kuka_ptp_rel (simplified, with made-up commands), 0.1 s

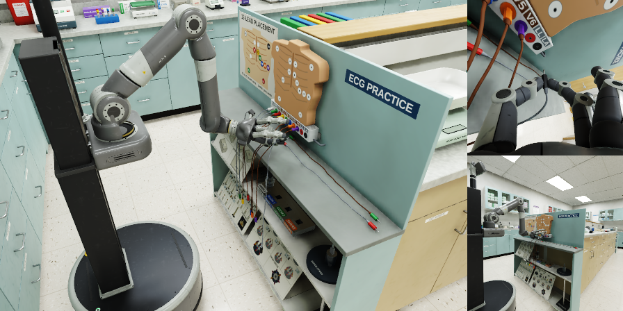R joints -2 47 -3 131 67 -92 58, 640 -173 867, 77 -62 -17, -20 -49 85, 5, tips 0 -15 175, 30 95 176, 0 14 176, -30 94 176. Torso joints 684. Base. Camera 4 -1159 1580, 33 76 -56, 91 -42 -2

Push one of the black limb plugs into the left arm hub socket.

PTP_REL {A1 0.14, A2 0.70, A3 0.02, A4 -2.63, A5 -0.61, A6 2.13, A7 -2.30}
GRIP(0.0)
